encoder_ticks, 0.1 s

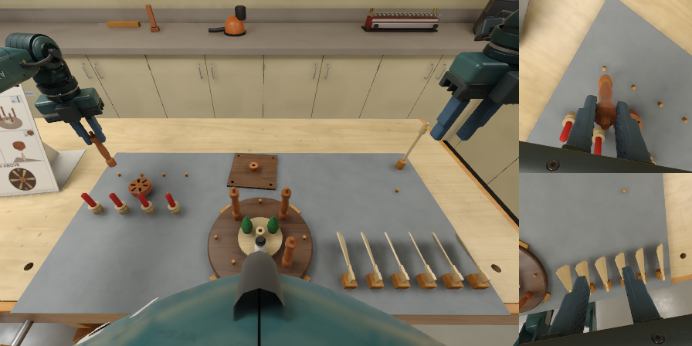R joints 116 66 -98 104 -76 102 -140, 420 -334 291, 0 0 -100, -1 -100 0, 36. L joints 89 49 -88 57 -92 91 -153, 569 431 161, 0 0 -100, 34 -94 0, 20. Torso joints 474. Base. Head 0 47. Camera 109 0 521, 68 0 -73, 0 -100 0
3364,2796,935,3234,1185,3214,452,36,3058,2606,1052,2692,1004,3080,310,20,474,0,0,2048,2047,2583

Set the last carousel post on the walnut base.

3364,2796,935,3235,1185,3214,453,36,3095,2646,1067,2821,1017,3131,382,0,474,0,0,2048,2048,2583
